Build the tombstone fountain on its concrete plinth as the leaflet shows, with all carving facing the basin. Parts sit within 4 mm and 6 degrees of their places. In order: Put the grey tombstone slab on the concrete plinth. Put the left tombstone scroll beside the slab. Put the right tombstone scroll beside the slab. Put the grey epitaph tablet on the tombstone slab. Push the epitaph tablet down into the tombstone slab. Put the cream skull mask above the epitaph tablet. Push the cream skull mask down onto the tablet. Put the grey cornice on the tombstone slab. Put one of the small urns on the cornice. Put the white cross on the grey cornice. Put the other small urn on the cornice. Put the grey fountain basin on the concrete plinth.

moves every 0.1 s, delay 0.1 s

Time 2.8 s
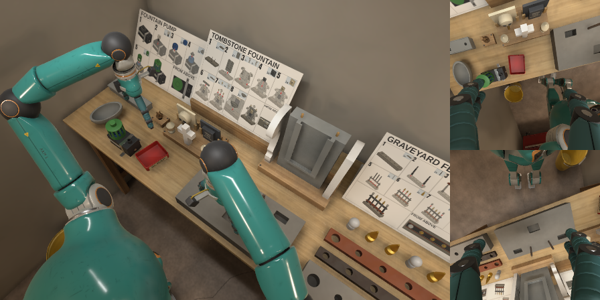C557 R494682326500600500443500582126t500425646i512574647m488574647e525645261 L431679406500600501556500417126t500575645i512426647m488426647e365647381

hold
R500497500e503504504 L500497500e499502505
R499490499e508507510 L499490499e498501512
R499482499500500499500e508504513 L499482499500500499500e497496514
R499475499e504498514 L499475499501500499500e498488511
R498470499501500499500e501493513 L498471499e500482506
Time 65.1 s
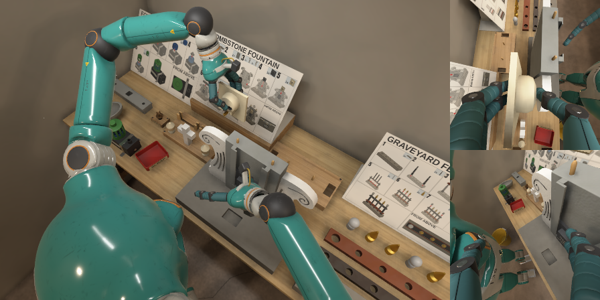C557 R497684341453568556587525542126t500425645i512574647m488574647e546643236 L502660397534590473438500421032t500524645i512475647m488476647e413636427

L520477455
L518478453
L516481451e526480480
L513488451e522483481
L509496453e520487483
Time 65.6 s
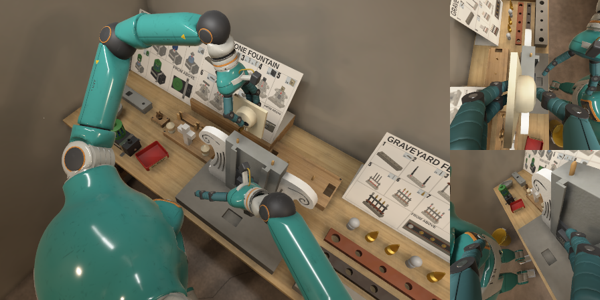C557 R497685341453568556587525542126t500425645i512574647m488574647e546643236 L512649372533590473438499421032t500524645i512475647m488476647e428626418

L505507462e512492489
L502516474e506498496
L500519488
L500516497
L500509501
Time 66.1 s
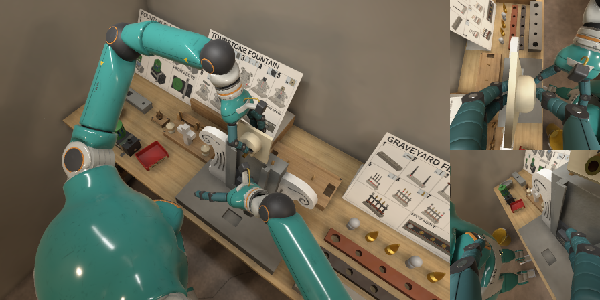C557 R497685341453568556587525542126t500425645i512574647m488574647e546643236 L513655357534590473438500421032t500524645i512475647m488476647e435623413

hold
hold
hold
R500500502 L499501500501501500500
R501500504499501500500 L499502499502501499500
R502499504 L498502499502501498500
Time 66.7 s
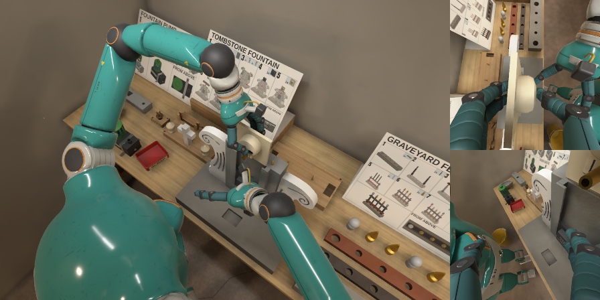C557 R497685341453569556587525542126t500425645i512574647m488574647e546643236 L513657357534590474438500422032t500524645i512475647m488476647e434624414

R502499504 L498502499502501498500
R502499504 L499503499
R502500505 L500505500
R502500505500501500500 L500506500
R502500505 L500505500
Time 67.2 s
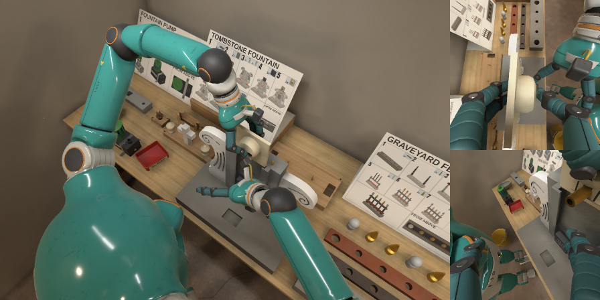C557 R498684344454569556588526541126t500425645i512574647m488574647e547643239 L513659357535590475437503422032t500524645i512475647m488476647e434624414

R502499504 L499505500
R502499504 L499505500
L500505500
L500505500
L500506500
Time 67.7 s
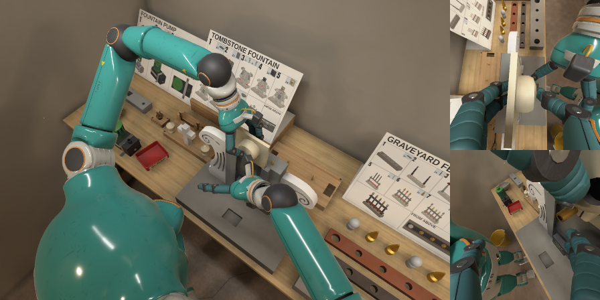C557 R499684345454569556588526540126t500425645i512574647m488574647e547643241 L513662357535590475437503422032t500524645i512475647m488476647e434625415

L500506500
L500505500
L500505500
L500505500
L499505500
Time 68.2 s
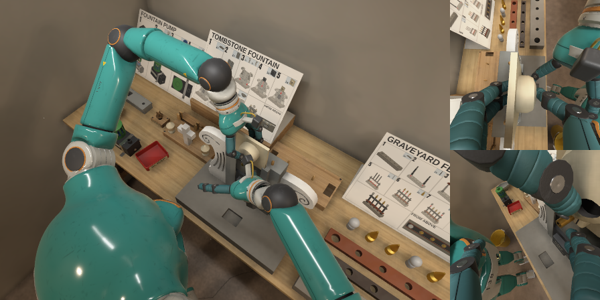C557 R499684345454569556588525540126t500425645i512574647m488574647e547643240 L513665357535590475437503422032t500524645i512475647m488476647e434626416

L499505500
L500505500t500491498i500508498
L500505500
L500506500
L500506500
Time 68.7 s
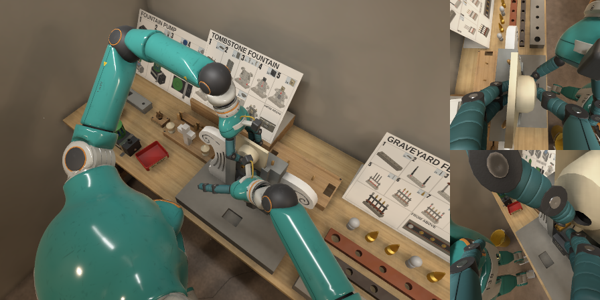C557 R499684345454569556588525540126t500425645i512574647m488574647e547643240 L513668357535590475437503422032t500524646i512475647m488476647e434627417

L500505500
L500505500
L500505500
R500500500500500499500
R500499500500500499500i500499500
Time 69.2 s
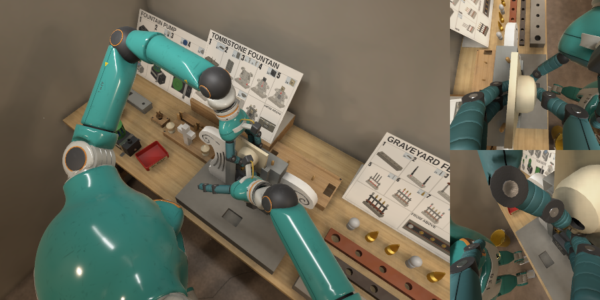C557 R499684345454569556588526540126t500425645i512575647m488574647e547643240 L513671357535590475437503422032t500524646i512475647m488476646e434628417

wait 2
Lt500493498i500506498m500506499
Lt500498500i500502500m500502500
Ri500498500 Lt500501500i500499500m500499500
R500501500 L500499500t500502500i500498500m500498500
R499506500 Lt500503500i500497500m500497500e498496498
R499512500 L499499500t500504500i500496500m500496500
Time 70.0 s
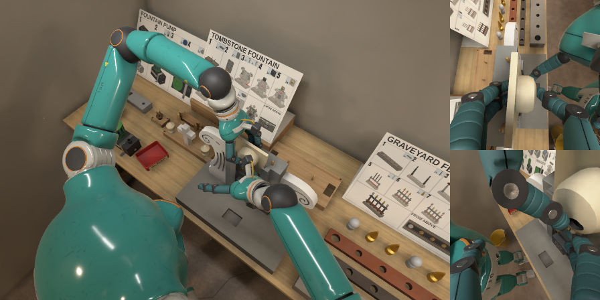C557 R499684345455569556588525540126t500425645i512574646m488574647e547642240 L513671357535590475437503422035t500526646i512474647m488474647e434628417

R499519500 L496494502t500512500i500489500m500489500
R500526499e503507502 L493490506t500519500i500481500m500482500
R500527499e503507502 L488481511t500520500i500481500m500481500
R499526499e503506502 L483475515t500514499
R499520500 L476470520500498501500
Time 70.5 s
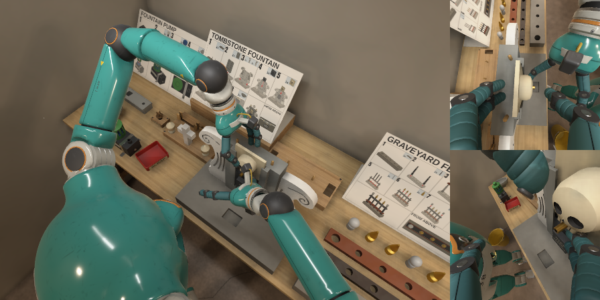C557 R499695345455569556588525540126t500425645i512574646m488574647e549645241 L510666359535590475437503422070t500544646i512457647m488457647e430627418

R498514499 L470469525499496502500
R493509492i500499501 L464477531498492504500
R490504483 L461486534497488506500e462504507
R496494471i500500501 L464494532497485508500e465503504
R504484462 L468499528497483508500
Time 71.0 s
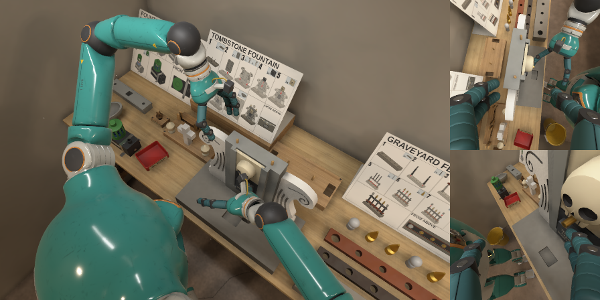C557 R496702342455569556588525540126t500425645i512573647m488574647e549647240 L493653374534591477447498416083t500551645i512451647m488451647e413627422

R515477458502501499500 L471503526497482508500
R523473459504502499500 L472505527497482508500
R529471462507503498500 L472508527497482508500
R532470464509504497500 L472509527497482508500
R534470466510505496500 L472509527498482507500
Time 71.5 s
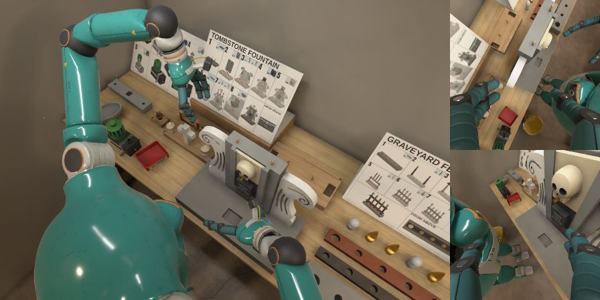C557 R505690321458566562590521538126t500425645i512574647m488574647e534648210 L477655390528594481478487403083t500551645i512451647m488451647e398632424

R535471467511505496500 L473510527498482507500
R536471468512504496500 L474511527498482507500
R536471468511505497500e466509475 L474512527499482507500
R535471468511505497500 L474513527499482507500
R534471468511504497500 L474514527499482506500
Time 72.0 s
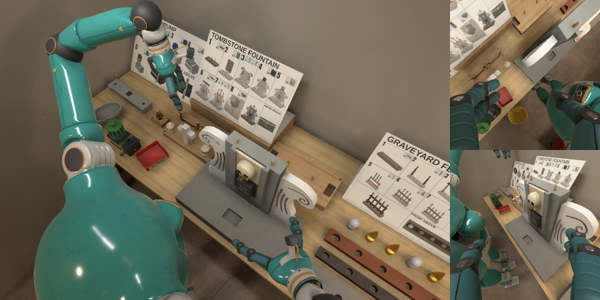C557 R524674303470555578594507532126t500425645i512574647m488574647e511651190 L463661405522597486513483402083t500551645i512451647m488451647e385638424

R531474469507503498500 L475515527499481506500
R527476473 L475514527500481506500
R520483479 L475515527500482506500
R513491485 L475516527500482506500
R506496492500500500500 L475516526500481505500
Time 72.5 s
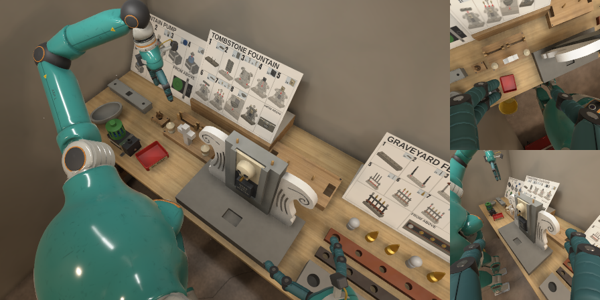C557 R539660288475547585596500528126t500425645i512574647m488574647e504653186 L449669419515598490547484413083t500551645i512451647m488451647e374644423

L476516526501481505500
L476516527501481505500
L476517527501481505500
L476518527501481505500e488511496
L477518526502482504500
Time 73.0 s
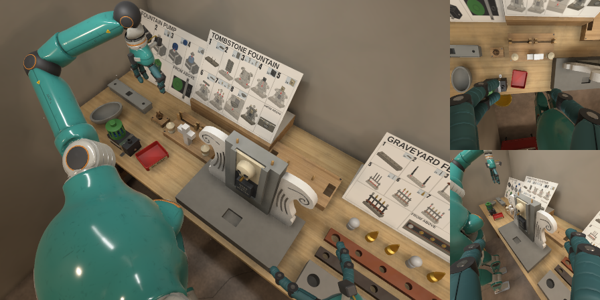C557 R540659286475547585596500528126t500425645i512574647m488574647e504653185 L436678434509599495576490436083t500551645i512451647m488451647e365649420

L478518526503482504500
L477519526502481504500
L477519526502481504500
L477519526503481504500
L477520526503481504500
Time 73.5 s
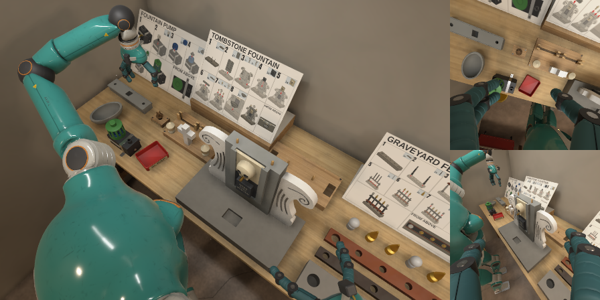C557 R540659286475547585596500528126t500425645i512574647m488574647e504653185 L424688449503600500594498466083t500551645i512451647m488451647e360653417

L478521526503481503500
L478521525504481503500
L478521525504481503500
L479522525504481503500
L479523525504482502500e499503500
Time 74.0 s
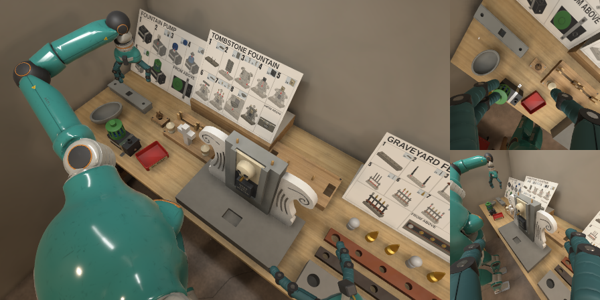C557 R540659286475547585596500528126t500425645i512574647m488574647e504653185 L412699463496600505600504501083t500551645i512451647m488451647e357654415

L479523524505482502500e500504501
L480523524505481502500
L480525523505481502500
L481525523505482502500
L481526522506482502500
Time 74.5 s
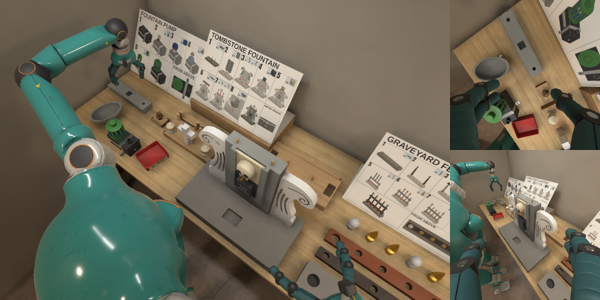C557 R540659286475547585596500528126t500425645i512574647m488574647e504654186 L402712477490599509593506536083t500551645i512451647m488451647e358655416

L481527522506481502500
L482530521506481501500
L482533521506482501500
L482538520506484501500
L483542519506487501500
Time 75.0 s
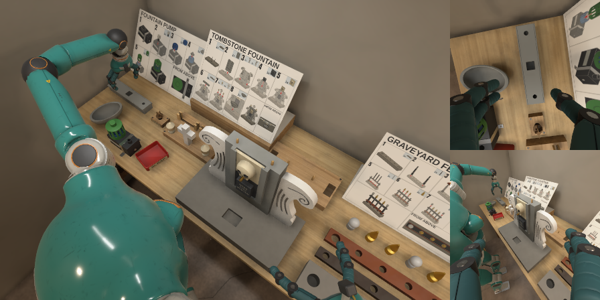C557 R540659286475547585596500528126t500425645i512574647m488574647e504654186 L392727489483598514575503566083t500551645i512451647m488451647e363654419

L487541514504491500500
L491536509502495500500
L495528505
L497520502
L499510500
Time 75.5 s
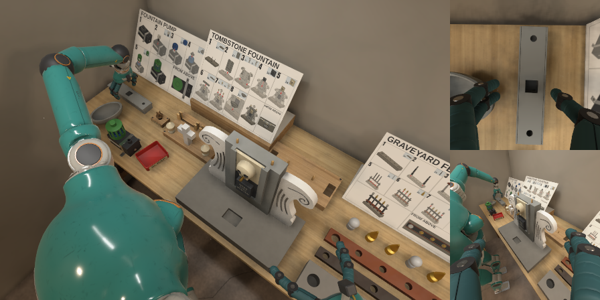C557 R540659286475547585596500528126t500425645i512574647m488574647e504654186 L386748496480597516564500577083t500551645i512451647m488451647e372656426

L499503500
hold
hold
hold
L504503504500499499500t500493500i500504500m500504500
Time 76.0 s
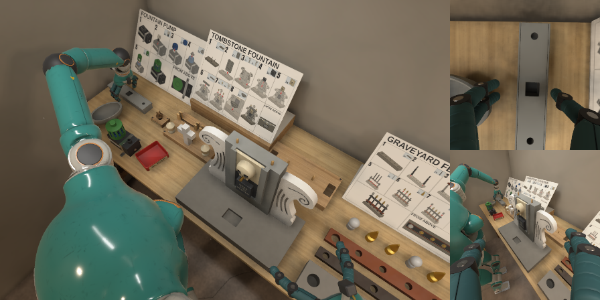C557 R540659286475547585596500528126t500425645i512574647m488574647e504654186 L386750496480597516564500577083t500551645i512451647m488451647e373656426

L508508508
L506515508i500504500m500504500
L501520506t500498500i500505500m500504500
L498518503m500504500
L498514501t500499500i500505500m500505500
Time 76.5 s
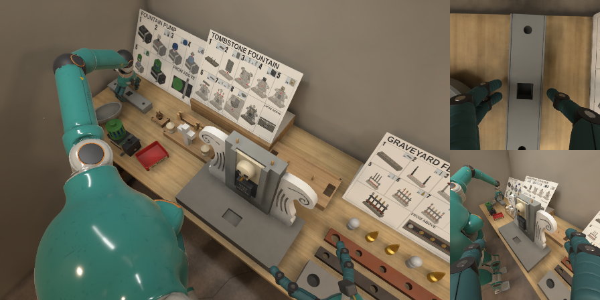C557 R540659286475547585596500528126t500425645i512574647m488574647e504654186 L388756499481597516563500577072t500545645i512455647m488455647e379659430

L499507500t500496500i500505500m500505500e499505501
Lt500495500i500505500m500505500
Lt500495500i500505500m500505500
L500500500t500495500i500505500m500505500
Lt500495500i500505500m500505500
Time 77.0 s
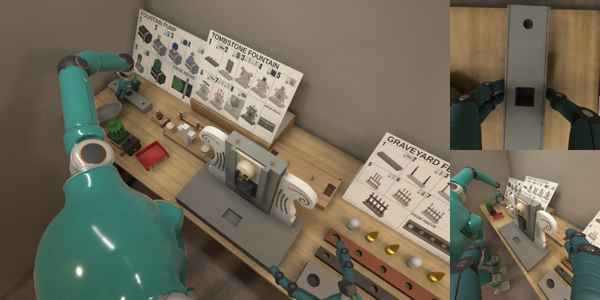C557 R540659286475547585596500528126t500425645i512574647m488574647e504654186 L387760499481597516563500577061t500540645i512462647m488462647e380662431

Lt500495500i500505500m500505500
Lt500495500i500505500m500505500
Lt500501500i500500499m500506500
Lt500499500i500501500m500501500
Lt500495499i500504499m500503499
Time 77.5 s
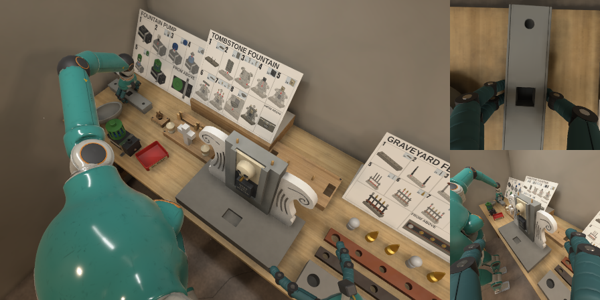C557 R540659286475547585596500528126t500425645i512574647m488574647e504654186 L387760499481597516563500577053t500537646i512466647m488468647e380662430

Lt500490498i500507499m500504498
Lt500489498i500508498m500506498
L500499500t500491499i500507499m500507499
L500493500i500508499m500508499
L501485499
L503476496
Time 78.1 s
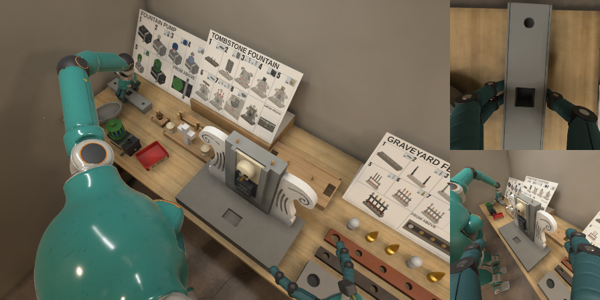C557 R540659286475547585596500528126t500425645i512574647m488574647e504654186 L387759499481597516563500577050t500534645i512467646m488468646e380661430

L506469492500502500500
L511462485500507500500
L515460478500511500500
L519462474499515499500
L521465473499518499500
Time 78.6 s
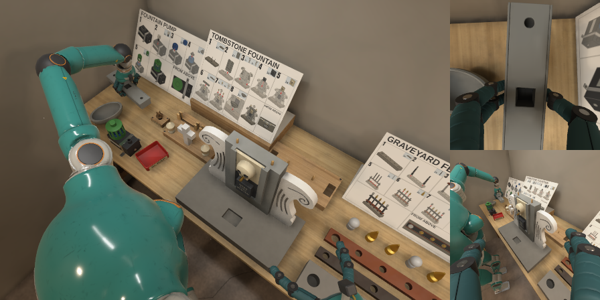C557 R540659286475547585596500528126t500425645i512574647m488574647e504654186 L392741493483597519570499571050t500535645i512467646m488468647e368654423

L521468473499519500500
L521471474500519500500
L521473474500519500500
L521474473499519500500
L523474473499520499500e489503490
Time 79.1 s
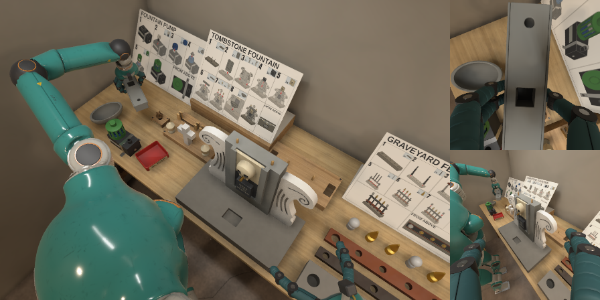C557 R540659286475547585596500528126t500425645i512574647m488574647e504654186 L402724478490597524590499543050t500535645i512467646m488468647e356651413

L524474474499520499500e490504492
L523474474499519500500
L523474474499519500500
L524476474499519500500
L525475474500520499500
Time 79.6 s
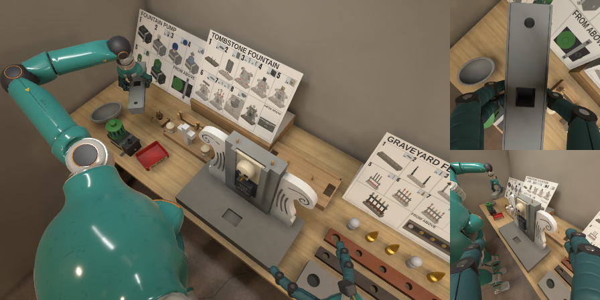C557 R540659286475547585596500528126t500425645i512574647m488574647e504653185 L414710464499597526600499507050t500535645i512467646m488468647e351652409

L525475474500520499500
L525476474500519500500
L526476474499519500500e508502509
L527476475499520500500
L526476475500520500500
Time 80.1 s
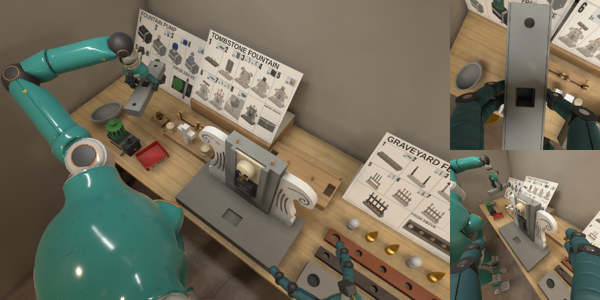C557 R540659286475547585596500528126t500425645i512574647m488574647e504653185 L427696449509596525596499471050t500535645i512467646m488468647e353652411

L526477474500519500500
L527477474499519499500
L527478475499519500500
L527477475500519500500
L528478475500520500500
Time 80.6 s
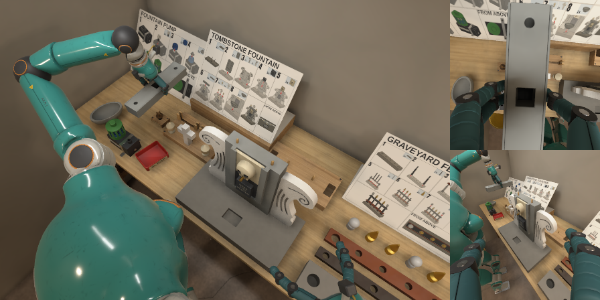C557 R540659286475547585596500528126t500425645i512574647m488574647e504653185 L441684435517596520579499439050t500535645i512467646m488468647e361650417

L528478475499520500500
L528478475499519500500
L529479475500519499500
L529480475500520499500
L529480476500520500500
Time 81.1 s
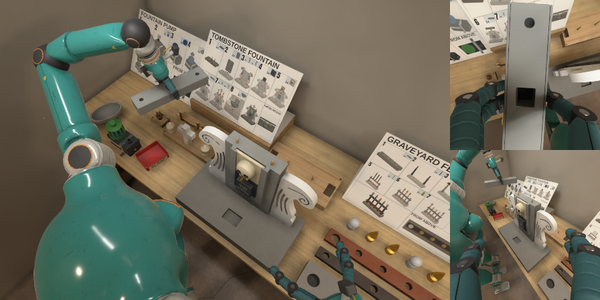C557 R540659286475547585596500528126t500425645i512574647m488574647e504653186 L456672421523596513552499415050t500535645i512467646m488468647e375645423

L530480475500519500500e533485506
L530481475500519500500
L530482475500519499500
L531483474500519500500
L531484474500520500500
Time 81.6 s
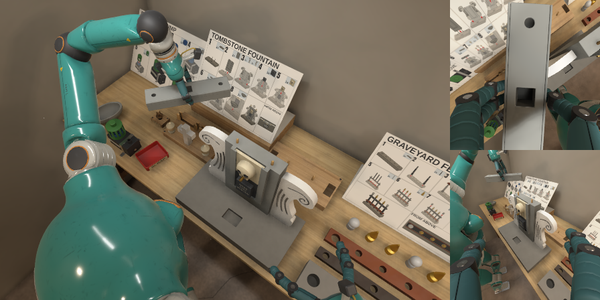C557 R540659286475547585596500528126t500425645i512574647m488574647e504654186 L472662407526596504518499402050t500535645i512467646m488468647e393638426

L532485474500520500500
L532486474500519499500
L532488474500519499500e536490494
L532489473500519499500e537488490
L533491472500519500500
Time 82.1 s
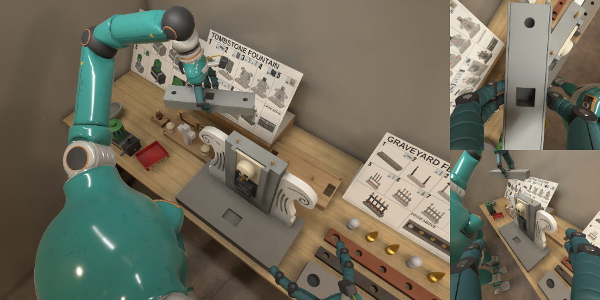C557 R540659286475547585596500528126t500425645i512574647m488574647e504653186 L489654392526596495481500402050t500535645i512467646m488468647e414632425

L533495472500519500500
L535497470500520499500
L536502469500519499500
L536510467500516500500e539500483
L533516467500512500500
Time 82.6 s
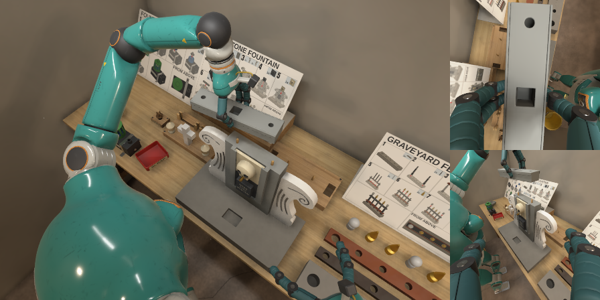C557 R540659286475547585596500528126t500425645i512574647m488574647e504654186 L507651376522596486447500415050t500535645i512467646m488468647e436629417

L525522473500507499500
L516525482500503499500
L507522491
L502517497
L500509500500500500500
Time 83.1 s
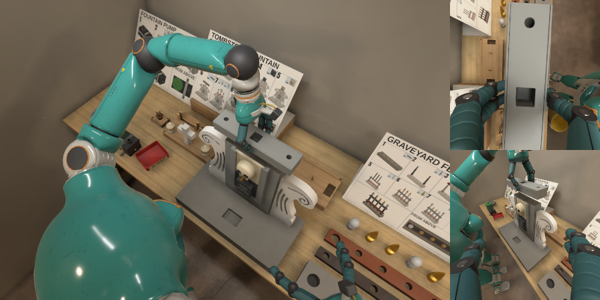C557 R540660286475547585596500528126t500425645i512574647m488574647e504653186 L518662363520597484437500422050t500535645i512467646m488468647e449632412

hold
hold
L500501501
L500503501
L500505501501500501500
L501505500
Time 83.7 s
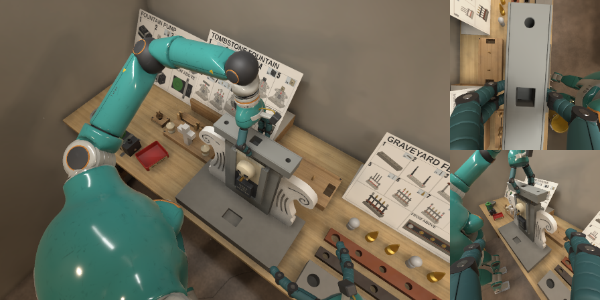C557 R540659286475547585596500528126t500425645i512574647m488574647e504653185 L518665363520597484437500422050t500535645i512467646m488468647e449634413

L501505500
L500505500
L499505500
L499505500
L500505500
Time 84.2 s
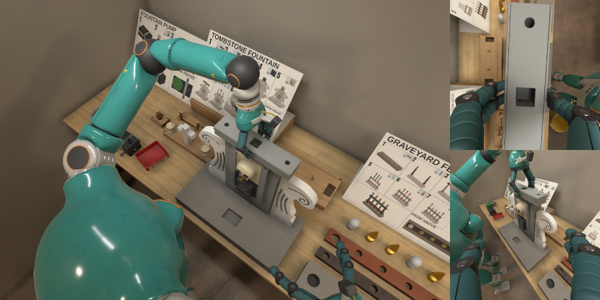C557 R540659286475547585596500528126t500425645i512574647m488574647e504653185 L518668364520597485437500422050t500535645i512467646m488468647e449635413

L500505500
L500505500
L500505500
L500505500
L500505500
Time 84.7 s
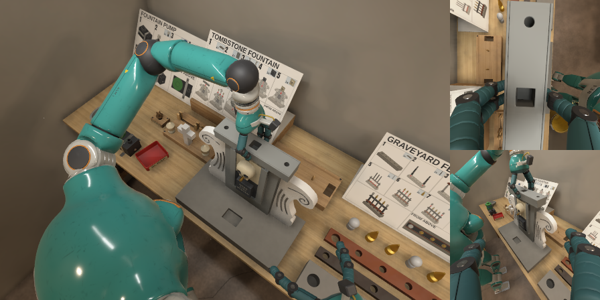C557 R540659286475547585596500528126t500425645i512574647m488574647e504653186 L518671364520597485437500422050t500534645i512468646m488468647e449636414

L500504500
L500503500
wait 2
L500501500t500493499i500504500m500505500
L500500500t500498500i500501500m500502500
Lt500501500i500499500m500499500
Lt500502500i500498500m500498500
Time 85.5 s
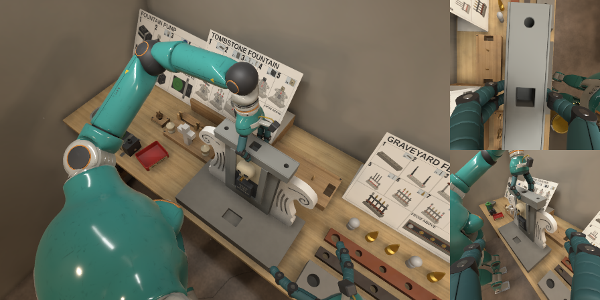C557 R540660286475547585596500528126t500425645i512574647m488574647e504653186 L518672364520597485437501422050t500535645i512467647m488468647e449637415

Lt500503500i500497500m500497500
L500499500t500504500i500496500m500496500
L500494500t500509500i500491500m500490500
L499486500t500507500e498491496
L497477499
L494470499
